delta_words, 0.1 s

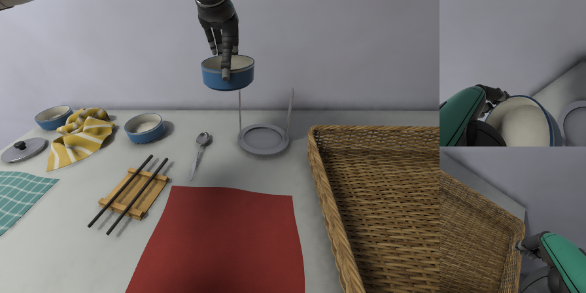R 449 127 44, 0 100 0, 32 0 95, 96, tips 15 -12 123, 21 106 124, 4 106 125, -13 107 122, -28 104 102. L 10 145 457, -1 100 1, -16 0 -99, 96, tips 16 21 119, 21 -110 122, 4 -109 125, -13 -104 122, -28 -101 104. Base. Head 20 26. Camera 370, -6 64 77, 100 9 0

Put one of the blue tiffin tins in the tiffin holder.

R right 1 L right 25 down 4 near 1 tipaway 1 tipright 1t497486503i499522506m500514502r501506501 E500501
